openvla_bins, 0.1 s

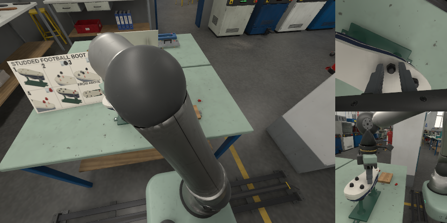R -217 -48 608, 0 61 79, -77 51 -39, 26. Camera 631, 0 -61 -79

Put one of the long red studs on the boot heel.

128 127 126 128 128 128 59
